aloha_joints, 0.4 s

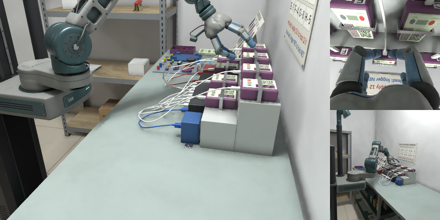R joints 16 -69 37 74 40 35 -30, 699 282 1006, 65 -1 -76, 50 77 41, 91, tips 0 -26 157, 26 0 157, 0 83 157, -87 0 158. Torso joints 572. Base. Camera 743 -795 1276, -26 86 -44, 96 28 -1
[0.280, -1.205, 0.654, 1.291, 0.696, 0.606, -0.522, 0.56, 0.000, -0.026, 0.157, 0.026, 0.000, 0.157, 0.000, 0.083, 0.157, -0.087, 0.000, 0.158, 0.572, 0.000, 0.000, 0.000]

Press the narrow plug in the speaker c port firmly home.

[0.097, -0.876, 0.662, 1.023, 0.623, 1.051, -0.660, 0.57, 0.000, -0.027, 0.157, 0.027, 0.000, 0.157, 0.000, 0.083, 0.157, -0.087, 0.000, 0.158, 0.572, 0.000, 0.000, 0.000]
